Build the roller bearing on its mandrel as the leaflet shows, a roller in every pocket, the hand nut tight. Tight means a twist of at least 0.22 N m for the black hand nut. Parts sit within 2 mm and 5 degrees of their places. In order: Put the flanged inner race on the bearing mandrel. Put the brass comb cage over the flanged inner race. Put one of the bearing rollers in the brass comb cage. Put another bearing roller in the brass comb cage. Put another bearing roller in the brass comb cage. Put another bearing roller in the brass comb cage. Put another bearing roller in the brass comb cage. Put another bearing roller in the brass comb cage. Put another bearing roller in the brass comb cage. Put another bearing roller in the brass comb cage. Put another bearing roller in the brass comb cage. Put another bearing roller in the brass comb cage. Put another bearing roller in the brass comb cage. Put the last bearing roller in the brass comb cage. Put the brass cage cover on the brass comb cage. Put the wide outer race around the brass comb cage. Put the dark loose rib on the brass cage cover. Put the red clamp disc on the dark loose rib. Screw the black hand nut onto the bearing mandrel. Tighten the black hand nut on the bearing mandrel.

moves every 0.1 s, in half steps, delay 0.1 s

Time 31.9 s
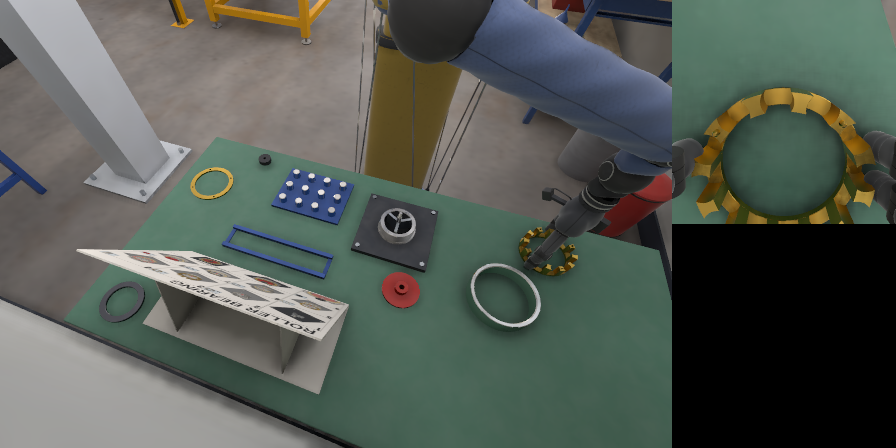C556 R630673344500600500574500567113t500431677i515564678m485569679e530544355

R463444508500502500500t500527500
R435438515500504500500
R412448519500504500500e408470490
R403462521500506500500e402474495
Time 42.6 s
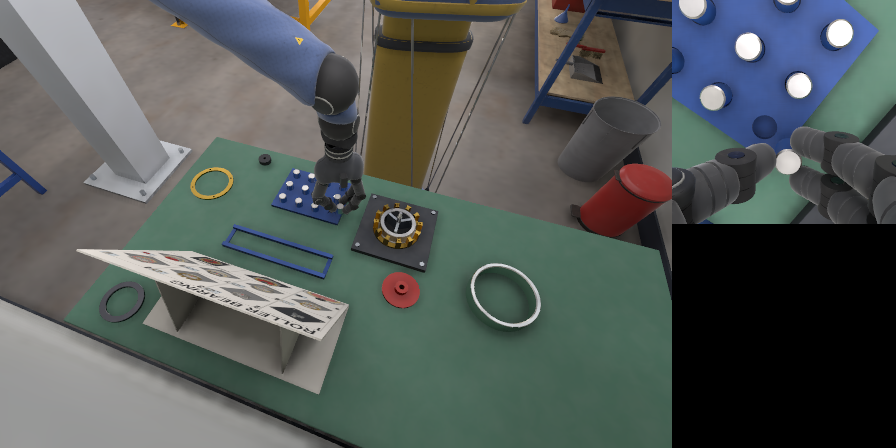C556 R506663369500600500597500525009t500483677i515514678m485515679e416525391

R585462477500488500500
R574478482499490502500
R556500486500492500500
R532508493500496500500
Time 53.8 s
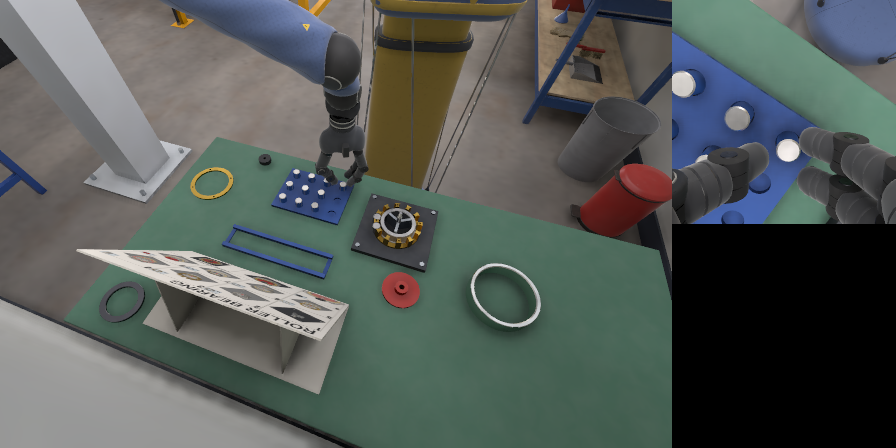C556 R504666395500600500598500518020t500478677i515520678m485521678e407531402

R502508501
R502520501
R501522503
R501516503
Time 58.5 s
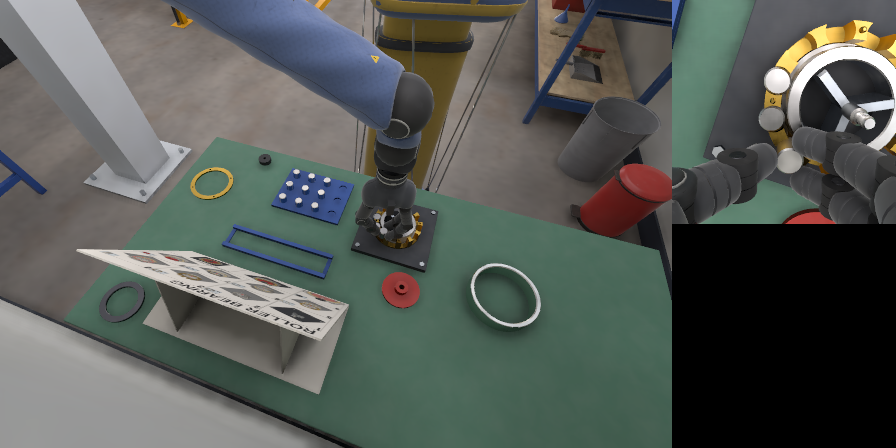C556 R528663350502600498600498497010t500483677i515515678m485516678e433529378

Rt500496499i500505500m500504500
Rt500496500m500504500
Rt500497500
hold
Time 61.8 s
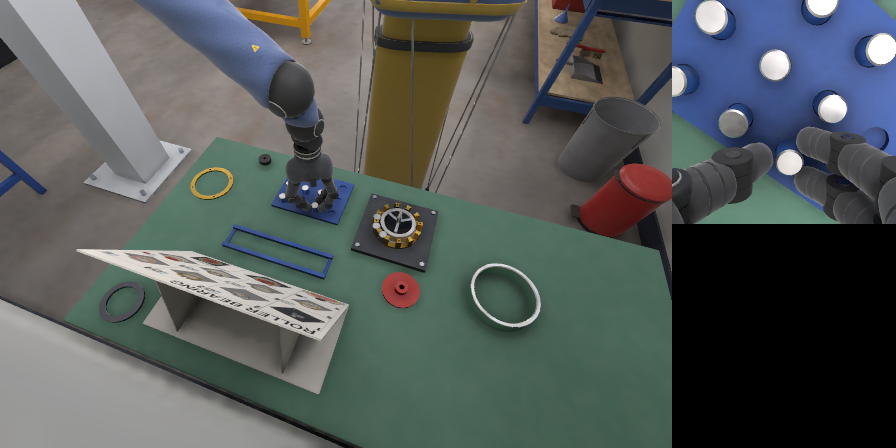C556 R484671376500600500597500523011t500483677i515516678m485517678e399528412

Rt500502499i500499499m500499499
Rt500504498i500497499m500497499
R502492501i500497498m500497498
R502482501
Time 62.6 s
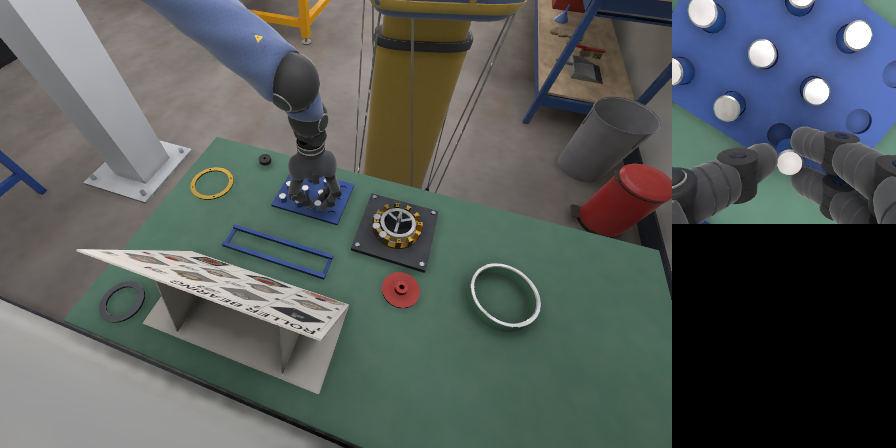C556 R489666373500600499599500516009t500484677i515514678m485516678e403525405

R585478452500530500500
R585480452500530500500e562502433
R585482452499530502500e565498432
R585482452499530502500e570506436
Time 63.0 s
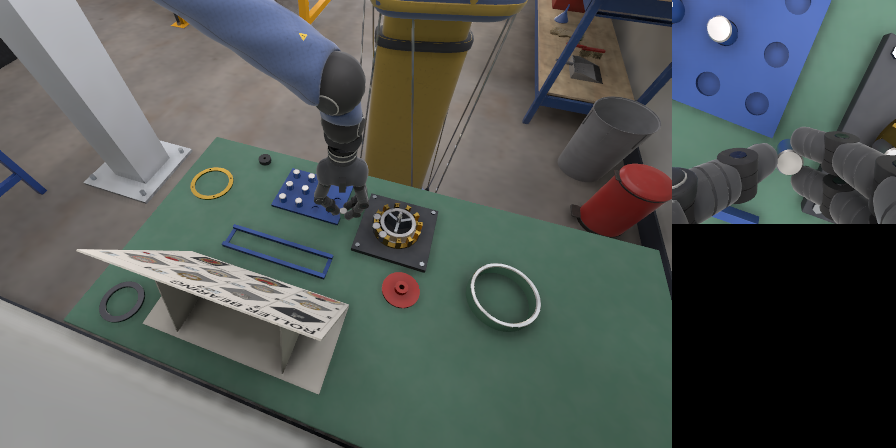C556 R508661362500600500600500493009t500484677i515514678m485516678e418525389

R585484452500530500500e567508443
R585484452498530499500e568508448
R579490456498528499500e563510455
R562500465500522500500
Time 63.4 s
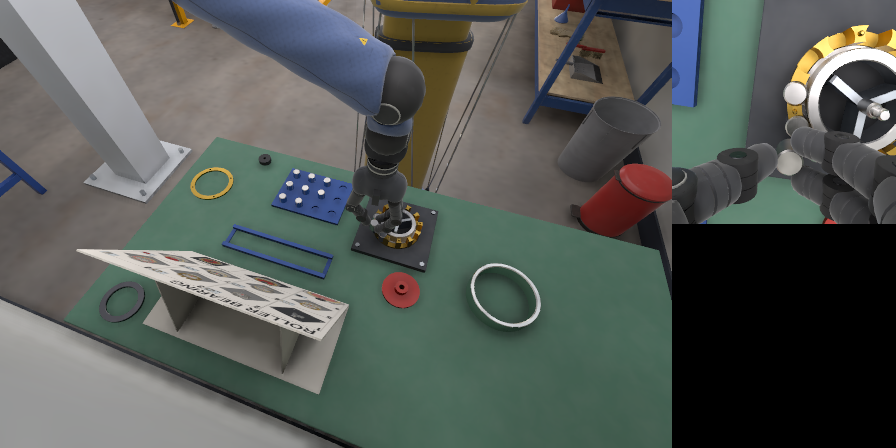C556 R527658351500600500595500470009t500484677i515514678m485516678e434527376

R540502478500514500500
R517502493498506499500
R506498502
hold
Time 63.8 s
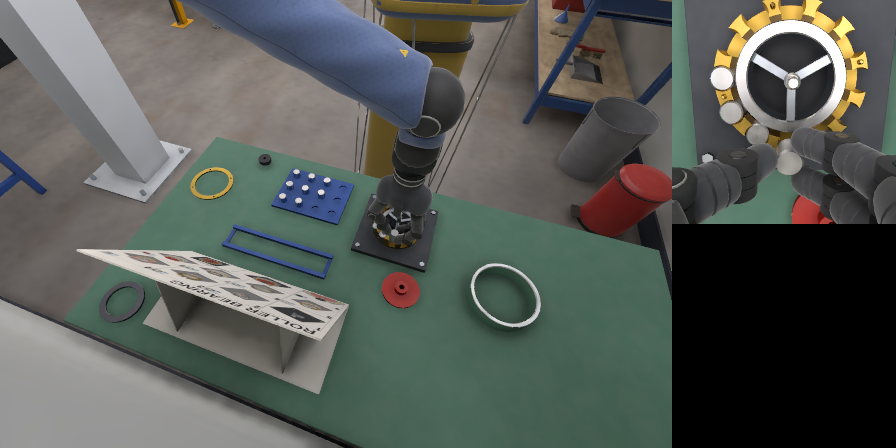C556 R534659347500600500592500461009t500484677i515514678m485516678e439529374

hold
R504506501498500499500
R504514501
R501516503498500499500
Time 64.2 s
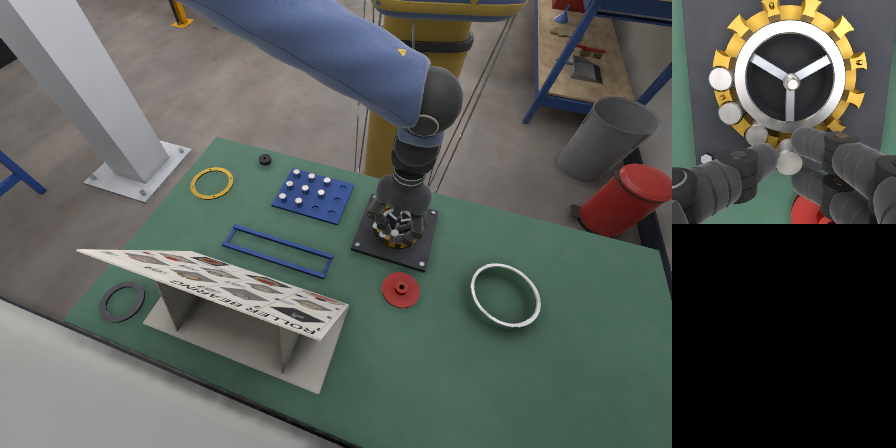C556 R534660347500600499592499461009t500484677i515514678m485516678e439530374

R501512503
R501506503
hold
hold
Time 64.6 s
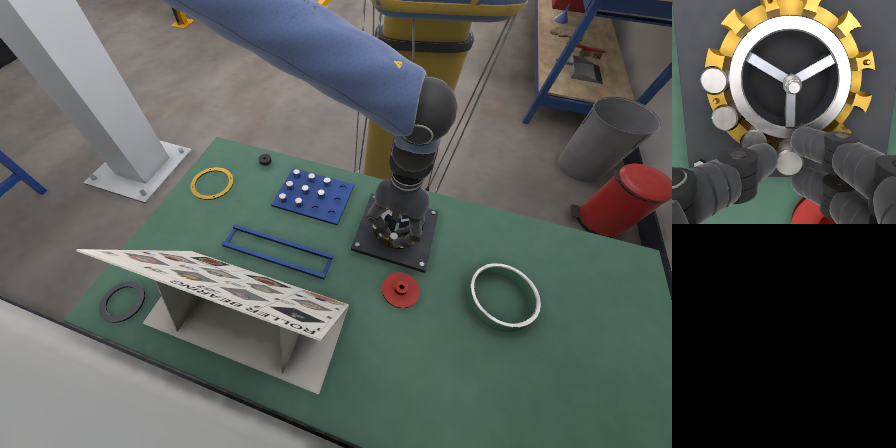C556 R534663347500600498592499461009t500484677i515514678m485516678e439532374

Rt500503499i500499500m500498499
Rt500501500m500499500
Rt500499500i500501500m500501500
Rt500498500i500502500m500502500
Rt500496500i500504500m500504500
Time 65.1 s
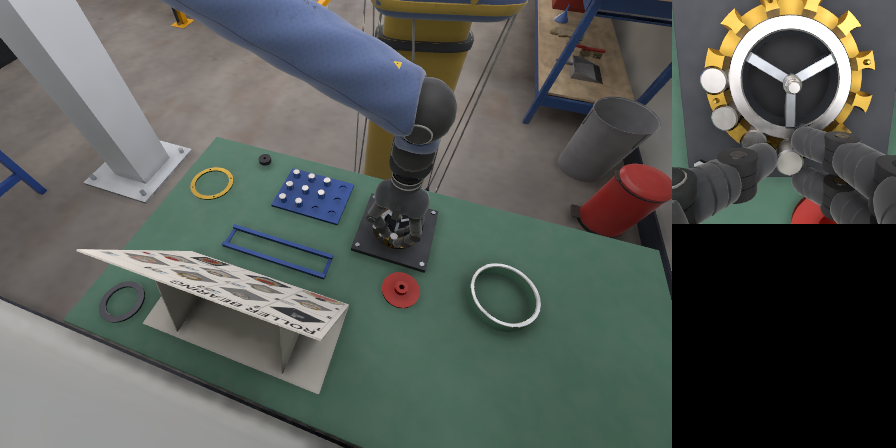C556 R534663347501600498592499461011t500483677i515515678m485517678e439532374

Rt500496500i500505500m500504500
Rt500496500m500502500
hold
hold
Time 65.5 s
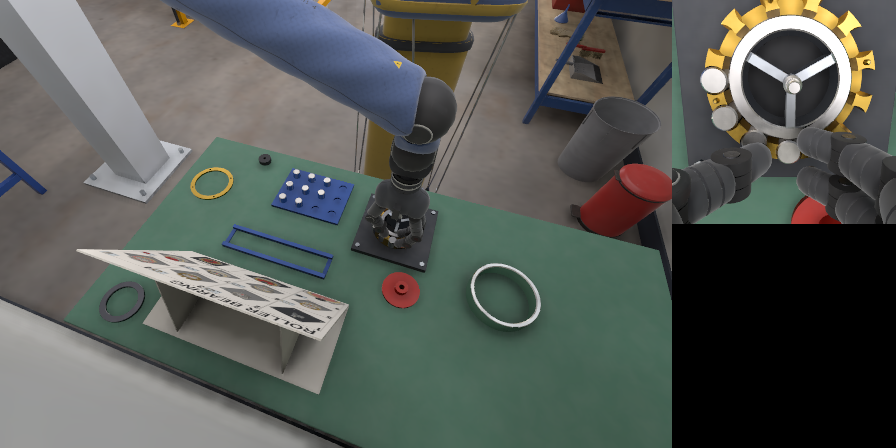C556 R534663347501600498592499461019t500478677i515520678m485521678e439532374

hold
R501494503
R497474508500498500500
R488456515500494500500
R466464537499486502500e458468523
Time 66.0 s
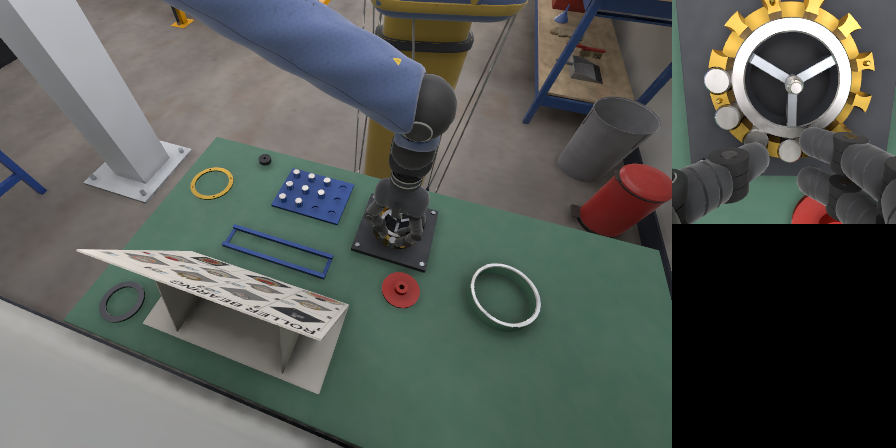C556 R533659348501600498593499462020t500478677i515520678m485521678e436529375

R444482554501478503500
R435502564502474501500
R430512564502474501500
R430518564502472501500
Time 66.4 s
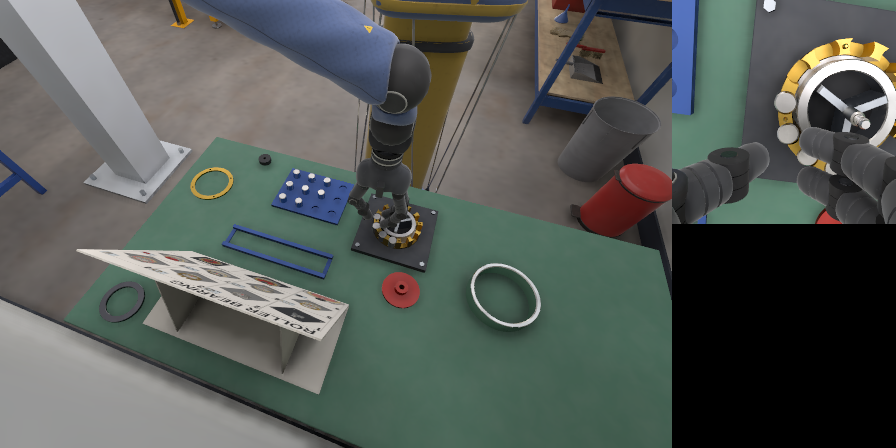C556 R520657359500600498598499479020t500478677i515520678m485521678e422526385

R435518564502472501500e434500559
R434518566502474501500e437500562
R434516566502474501500e435500568
R432516565500474500500
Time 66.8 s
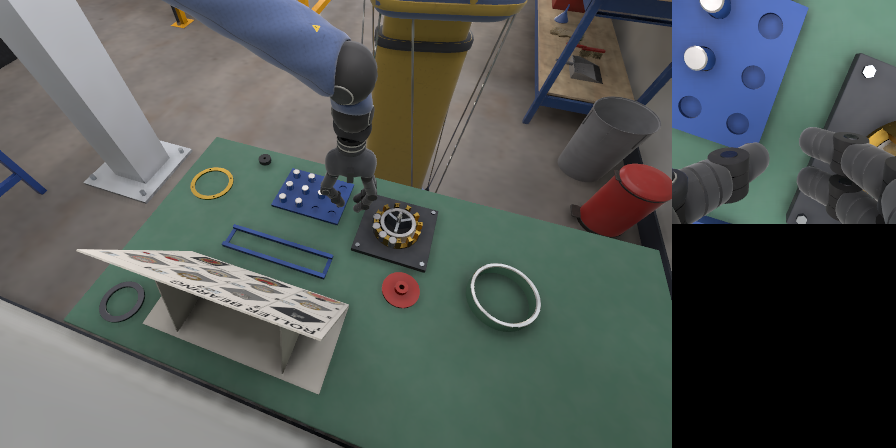C556 R504662373500600499600500500020t500478677i515520678m485521678e409526399

R433516563500474500500
R444514554502478501500
R460510541502482501500
R479504522499490502500
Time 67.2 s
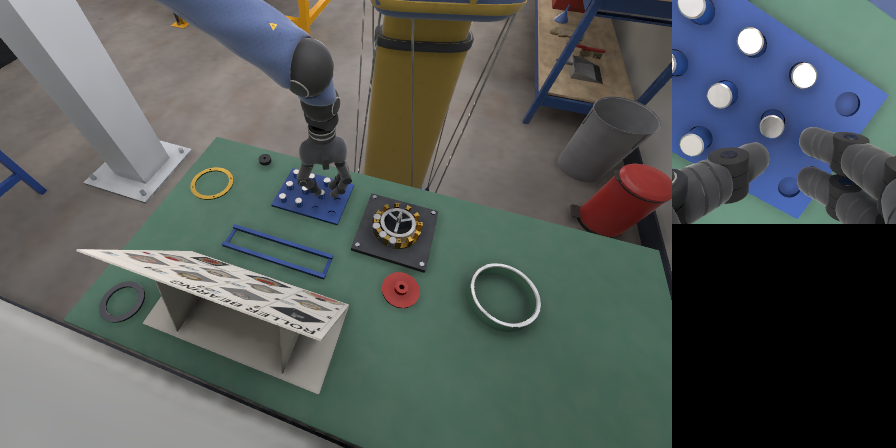C556 R490666386500600500598500518020t500478677i515520678m485521678e398527413

hold
hold
hold
R502508501e500500500
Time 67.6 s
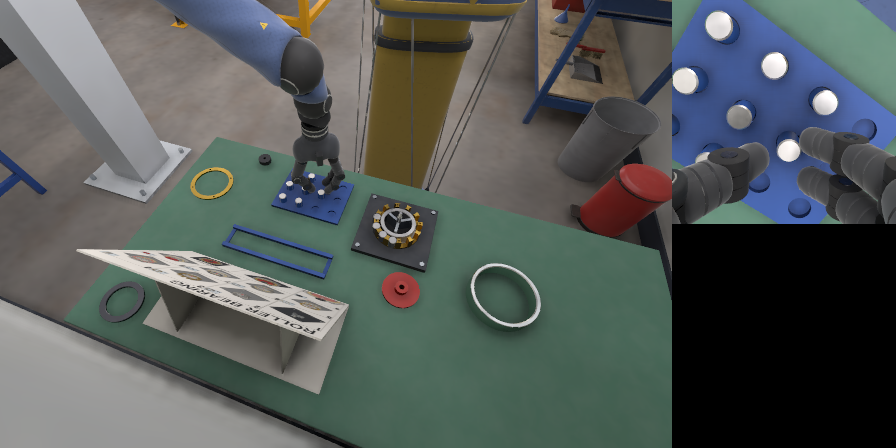C556 R488666388500600500598500521020t500478677i515520678m485521678e397528414

R501520503
R504520501
R502516501
R502510501500500500500
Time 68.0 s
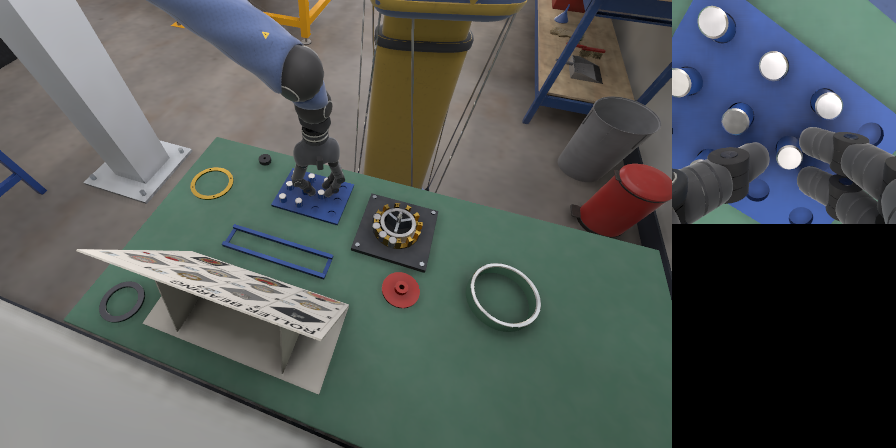C556 R488670388500600500598500521020t500478677i515520678m485521678e398530413

hold
hold
hold
Rt500506500i500494500m500494500
hold
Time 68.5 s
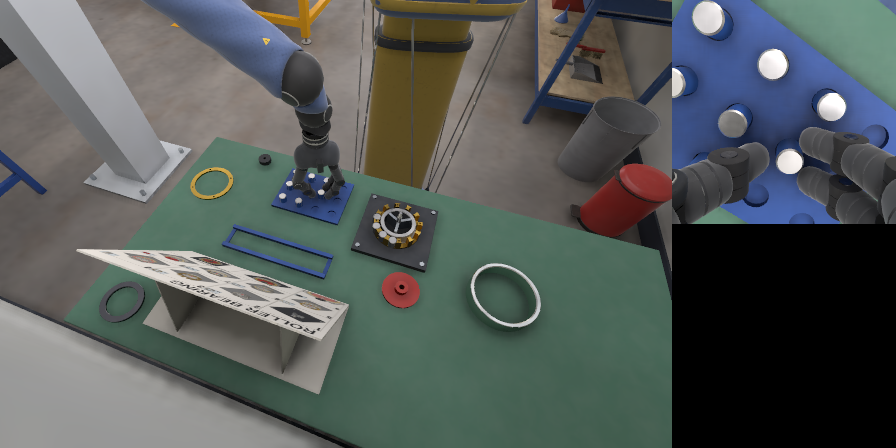C556 R488671388500600500598500521020t500478677i515520678m485521678e398530413

Rt500506500i500494500m500494500
Rt500506500i500494500m500494500
Rt500503499i500498499m500498499
Rt500504498i500497498m500497498
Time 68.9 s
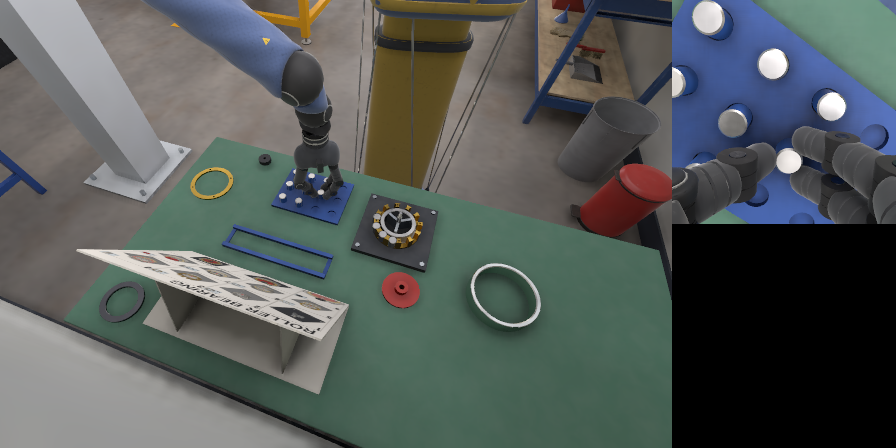C556 R488671387500600500598500521009t500483678i515515679m485515679e398530413

R504492501
R504482499
R519476490500494500500
R541474470500488500500
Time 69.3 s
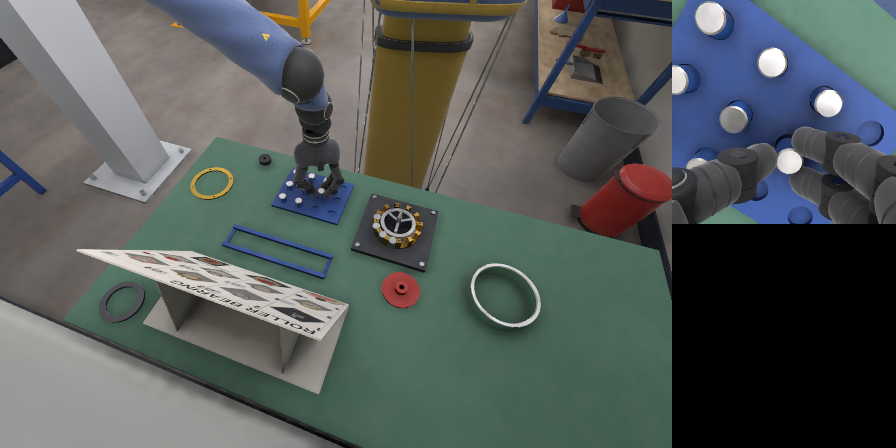C556 R490669386500600500597500523009t500484677i515515678m485515678e399529412

R561472454500482500500e546486438
R573470445502478501500e561486424
R577470440501478503500e561486424
R579472441499478502500e564488429
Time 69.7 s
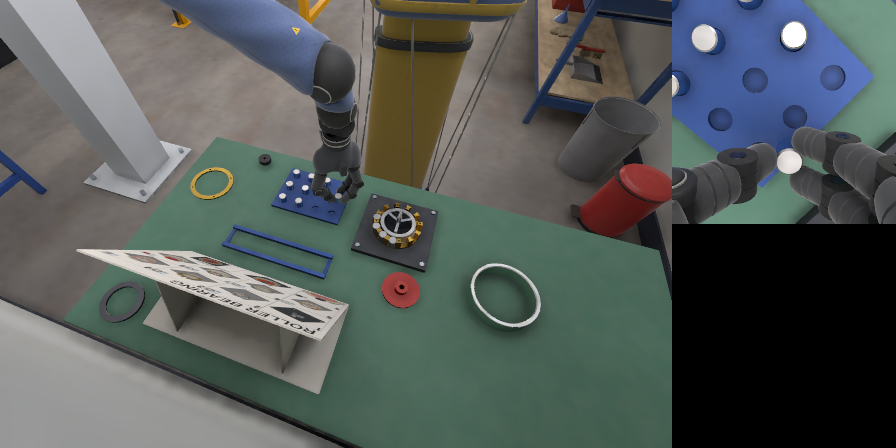C556 R505663374500600500593500537009t500484677i515515678m485515678e412526395

R576470442498476499500e565482436
R576470442500476500500
R579472441500478500500
R579472439498478499500
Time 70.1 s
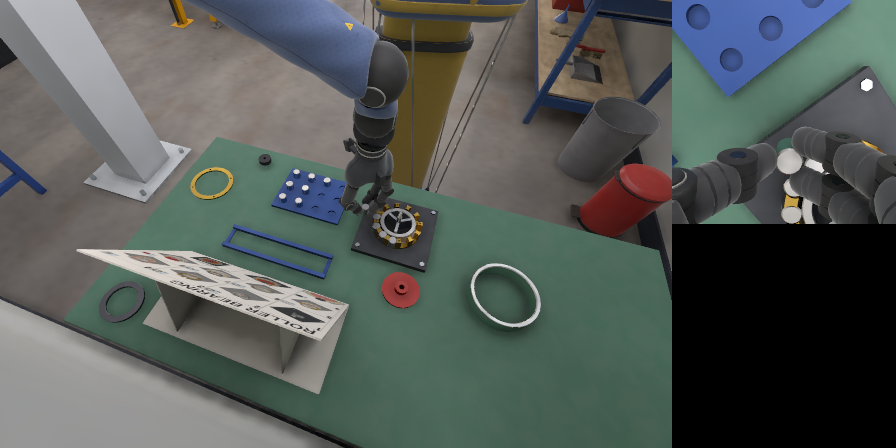C556 R522657361500600500585500553009t500484677i515515678m485515678e428522381

R577478440497476501500e570484448
R579486439497476501500e576486449
R569504450500480500500
R546526466500488500500
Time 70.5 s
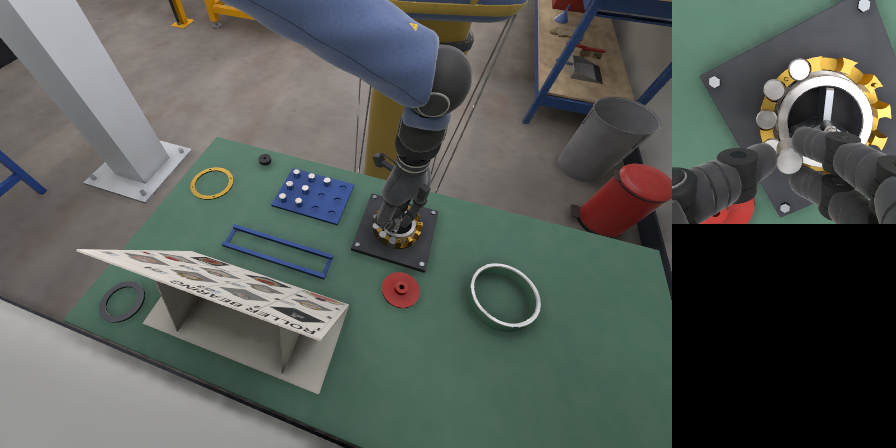C556 R538655347499600500574500567009t500484677i515515678m485515678e445520369

R523530483498494499500
R508514496
hold
hold
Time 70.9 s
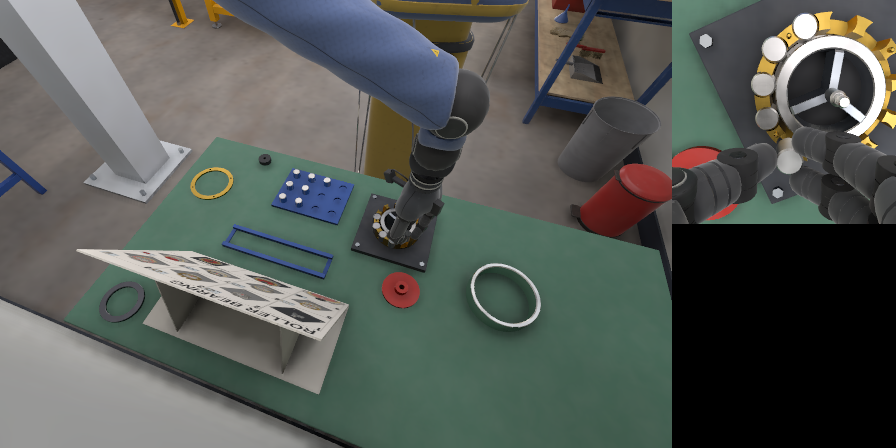C556 R541659345500600500572501569009t500484677i515515678m485515678e448523368

hold
R504506501
R502514501499500497500
R502516501
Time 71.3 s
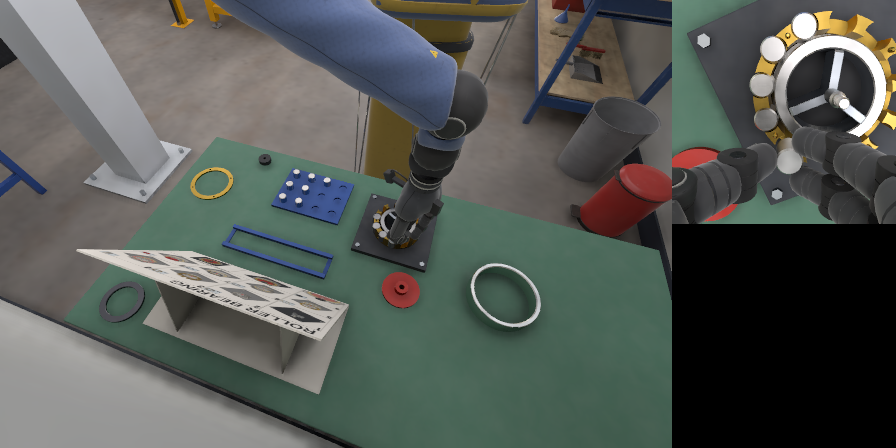C556 R541661345500600499572500569009t500484677i515515678m485515678e447525368

R501512503
R501506503
hold
hold
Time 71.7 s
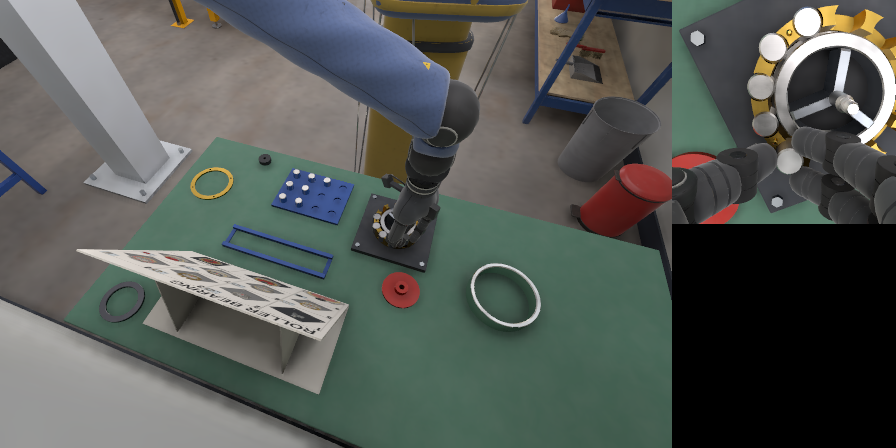C556 R541663345501600499572500569009t500484677i515515678m485515678e447526368

Rt500503499m500498500
Rt500501500i500499500m500499500
Rt500499500i500501500m500501500
Rt500498500i500502500m500502500
Rt500496500i500504500m500504500
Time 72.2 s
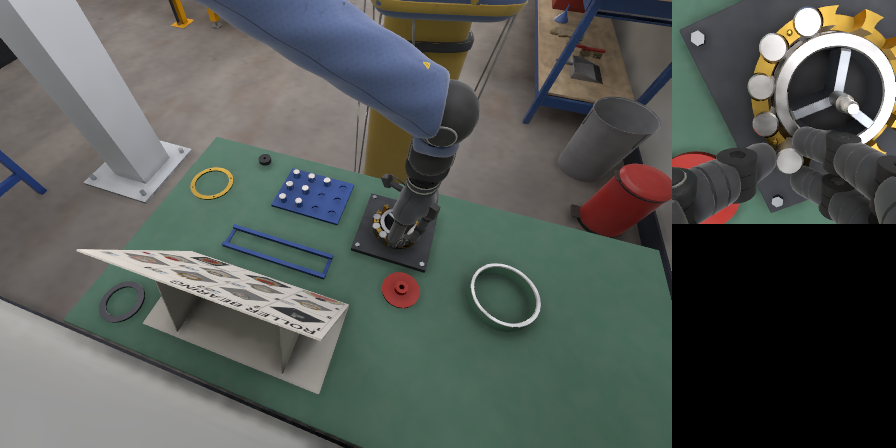C556 R541663345501600499572500569011t500482677i515516678m485516678e447526368

Rt500496500i500505500m500505500
Rt500496500i500504500m500503500
hold
hold
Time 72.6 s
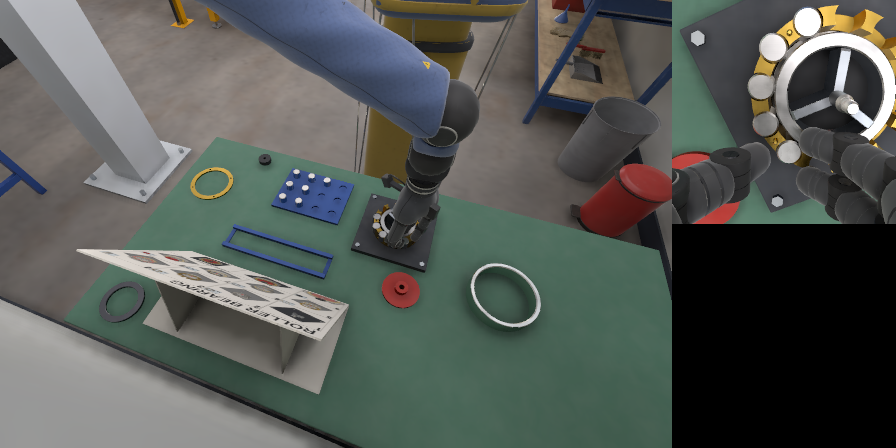C556 R541663345501600499572500569020t500478677i515521678m485520678e447526368

hold
R501494503
R501470504
R494444511
R476436532e469456516
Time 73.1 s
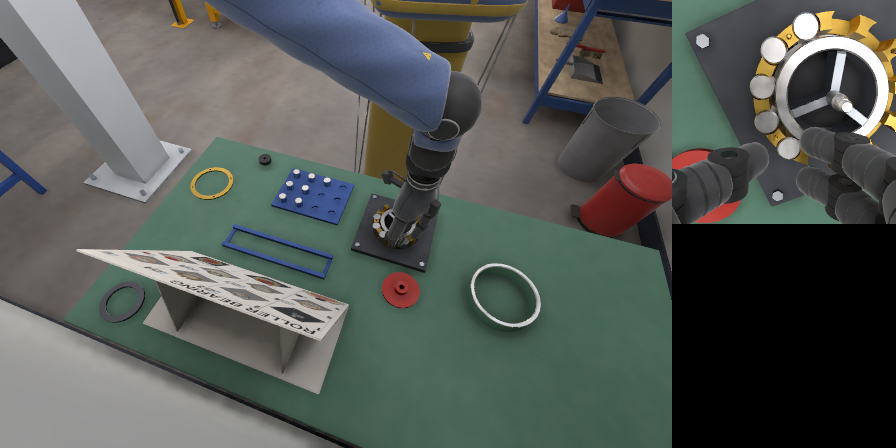C556 R540657346501600499572500569020t500478677i515521678m485520678e445522369

R458444553
R444472567502498501500
R438504573
R435520574
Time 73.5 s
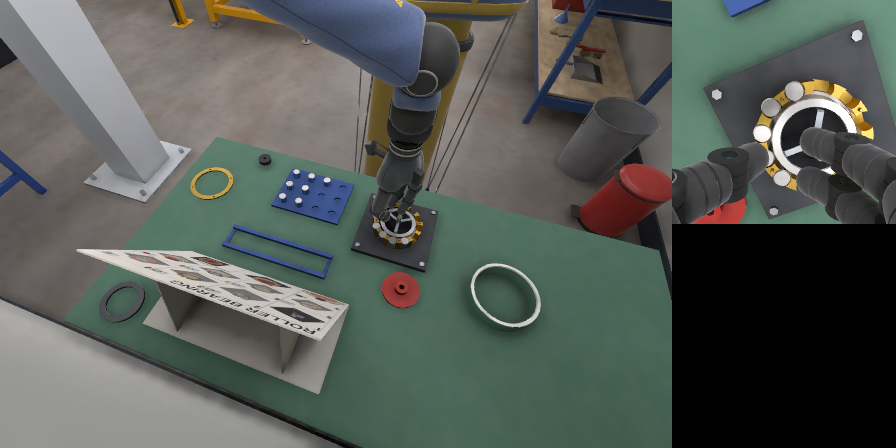C556 R528651359501600499572500570020t500478677i515521678m485520678e432518377

R435526574e434518553
R437528575e436514554
R439526576
R437526575
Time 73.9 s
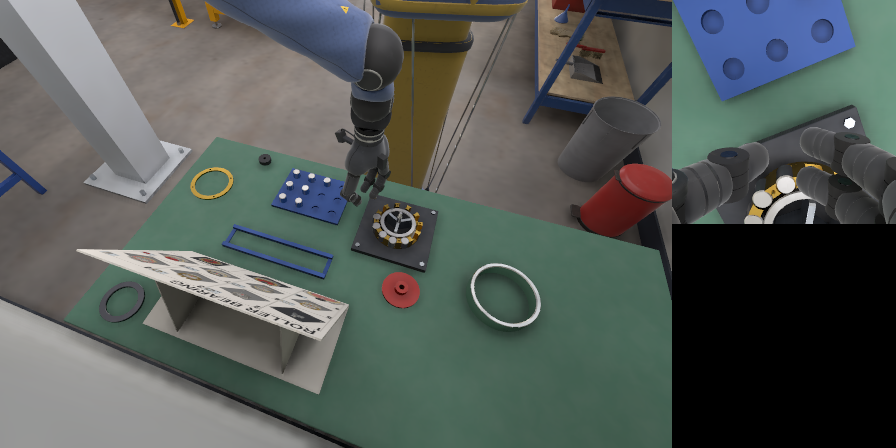C556 R513657376501600499572500570020t500478677i515521678m485520678e418521389

R437526575
R437526575502502501500
R439526574e439512574
R448522562
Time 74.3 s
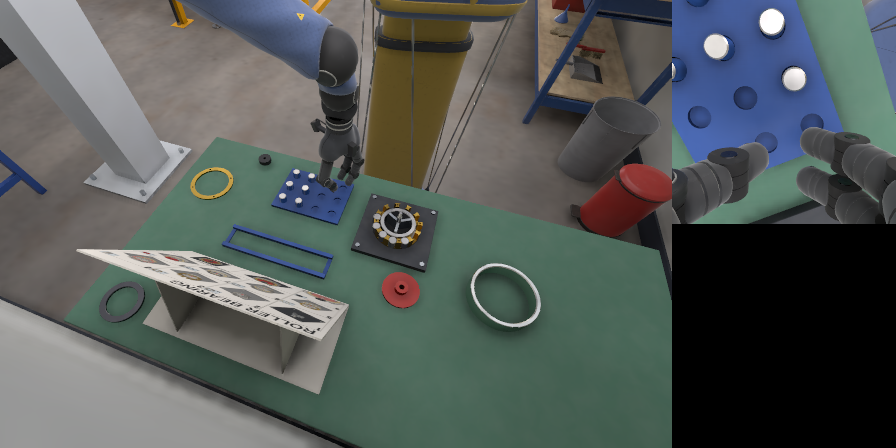C556 R498664392500600500572500569020t500478677i515521678m485520678e404526405

R462514548
R480508527
hold
R502498501
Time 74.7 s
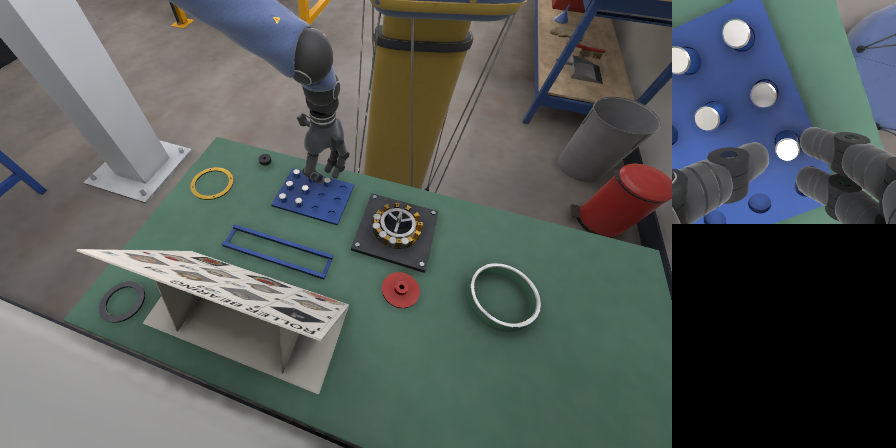C556 R493666398500600500572500569020t500478677i515521678m485520678e399527412

hold
hold
hold
R501508503
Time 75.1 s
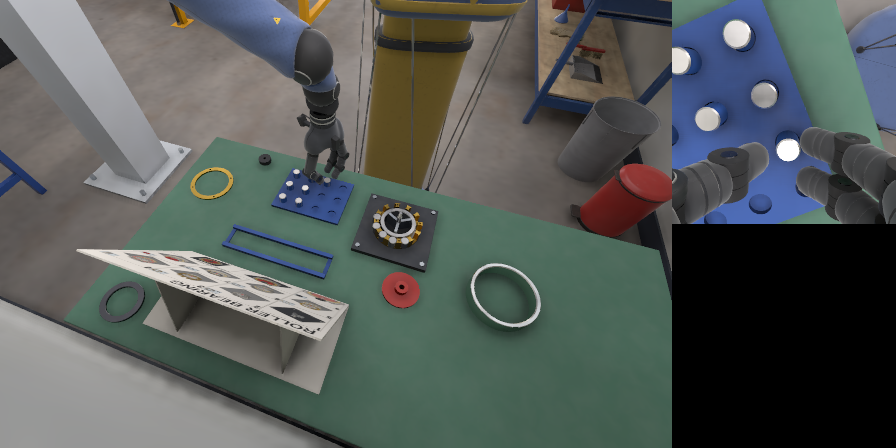C556 R492666398500600500572500569020t500478677i515521678m485520678e398527412

R501518503
R502520501
R503516499
R504508501
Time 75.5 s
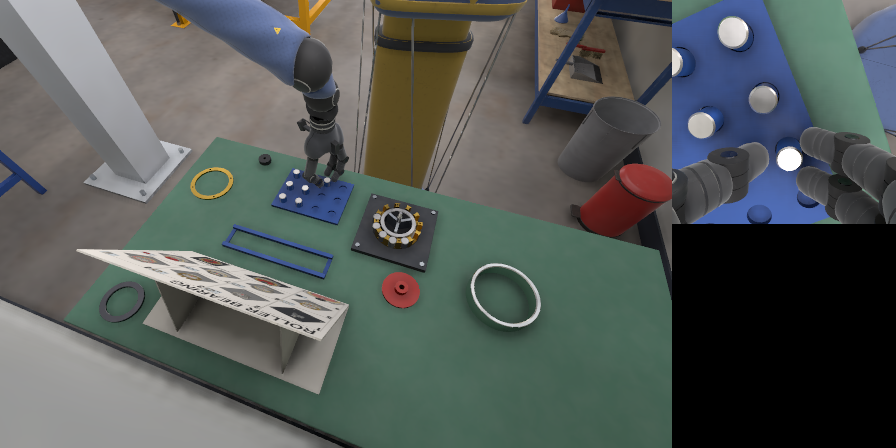C556 R492671398500600500572500569020t500478677i515521678m485520678e399530412

hold
hold
Rt500506500i500496500m500495500
Ri500495500m500494500
Rt500506500i500495500
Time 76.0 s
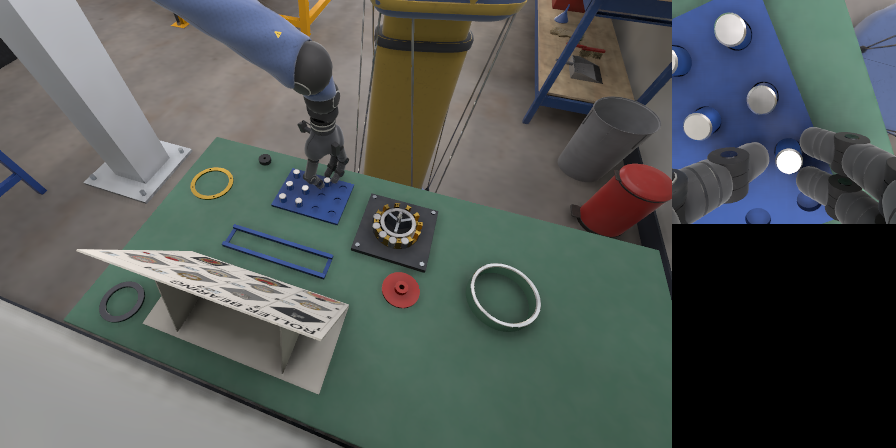C556 R492671398500600500572500569016t500480677i515519678m485518678e399530412

Rt500506500i500495500m500494500
R501498503t500501499i500495500m500499499
Rt500503499i500499500m500498499
Rt500505498i500498499m500496498
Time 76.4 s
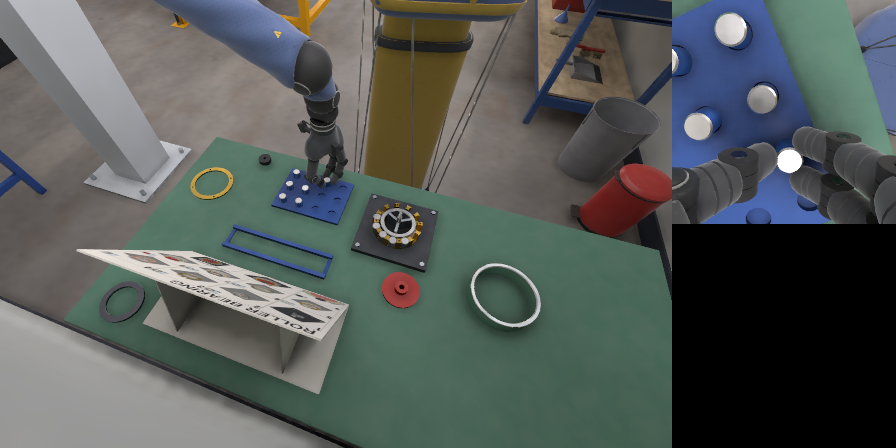C556 R492671398500600500572500569009t500483677i515515679m485516679e399530412

hold
R502496501
R504488499
R510478495i500497499
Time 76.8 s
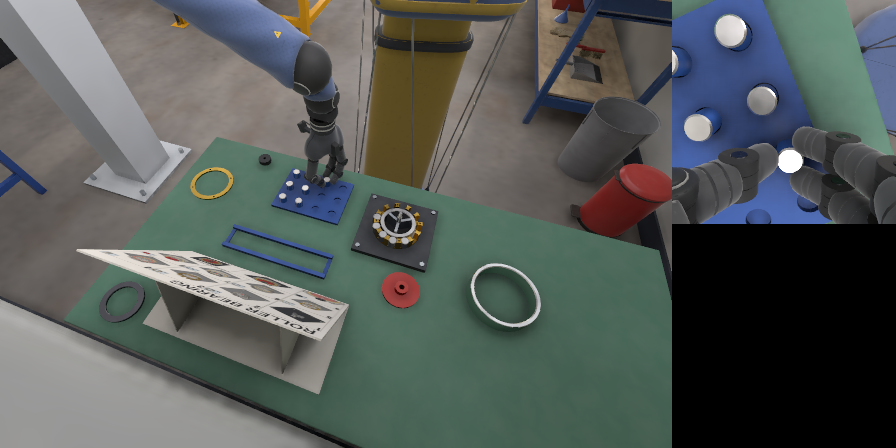C556 R492671398500600500572500569008t500484677i515515678m485516678e399530412

R530470477
R552464457e539478444
R566462445e556474427
R572462437
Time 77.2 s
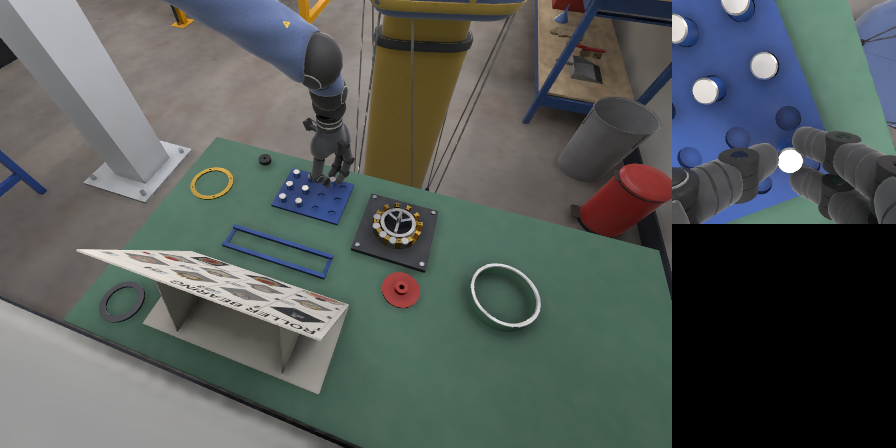C556 R500664391500600500572500569008t500485677i515515678m485516678e407525400

R572462435499500502500
R572462437
R574462437
R574462437e565478445
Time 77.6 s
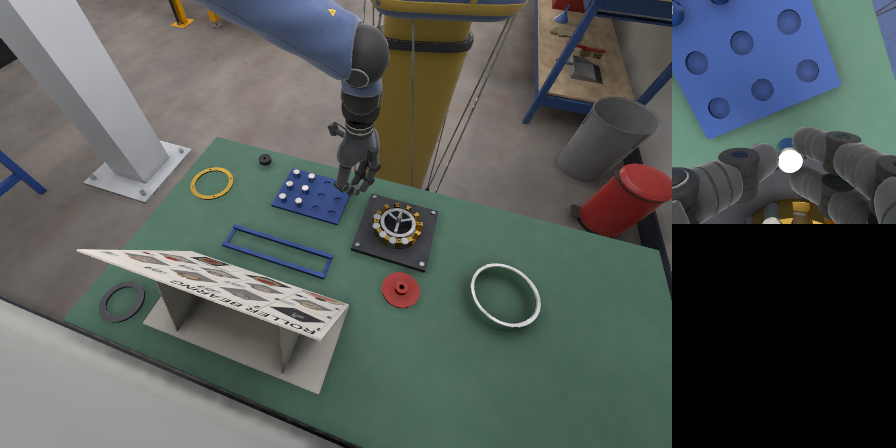C556 R516657376500600500572500569008t500485677i515515678m485516678e422521385

R574462437e568472446
R574464435
R575466433
R574476435
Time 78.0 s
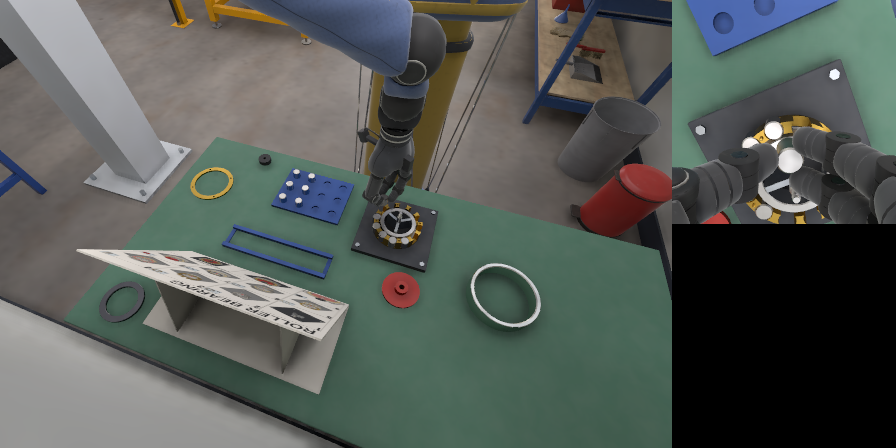C556 R532649362500600500572500569008t500485677i515515678m485516678e438516373

R568506440
R561536448e565528466
R539554467e546534478
R515556486
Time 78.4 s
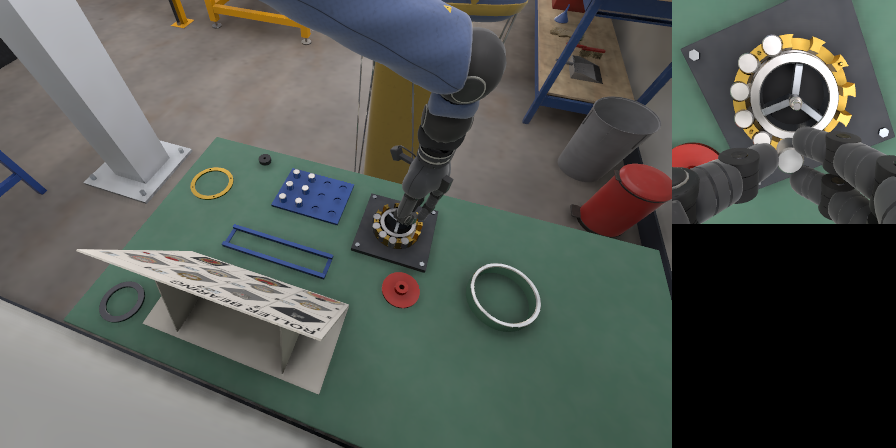C556 R547653349500600501572500569008t500485677i515515678m485516678e452520365

R504536499i500496498
hold
R501498504497498501500
Ri500497499
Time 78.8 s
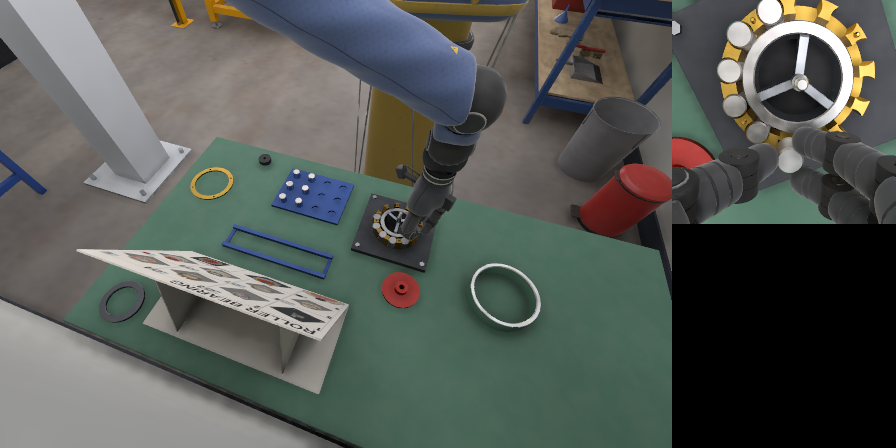C556 R548659348500600500572500569008t500484677i515515678m485515678e453524365

R502498501500500500500
R502506501
R502514501499500497500
R502516501
